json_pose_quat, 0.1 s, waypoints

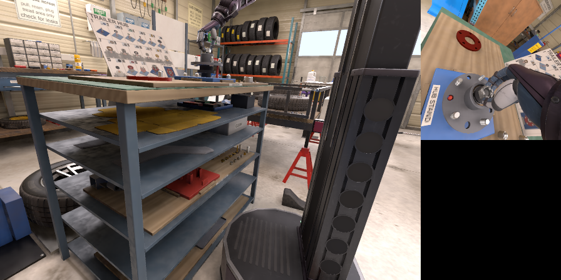R 440 -170 1005, -1 0 -100, 74 67 -1, 20, tips 11 22 104, 20 55 105, 5 53 105, -9 36 47, -18 35 42. Base. Camera 131 707 891, 28 -91 -30, -95 -31 5
{"arm": {"position": [0.440, -0.170, 1.005], "rotation": [0.003, -0.404, -0.915, 0.004], "gripper": 0.020, "thumb": [0.011, 0.022, 0.104], "index": [0.020, 0.055, 0.105], "middle": [0.005, 0.053, 0.105], "ring": [-0.009, 0.036, 0.047], "little": [-0.018, 0.035, 0.042]}, "base": [0.000, 0.000, 0.000]}

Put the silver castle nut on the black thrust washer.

{"arm": {"position": [0.439, -0.171, 1.006], "rotation": [0.000, -0.614, -0.790, 0.004], "gripper": 0.004, "thumb": [0.017, 0.039, 0.100], "index": [0.018, 0.044, 0.102], "middle": [0.005, 0.050, 0.104], "ring": [-0.008, 0.035, 0.047], "little": [-0.018, 0.034, 0.043]}, "base": [0.000, -0.001, 0.000]}
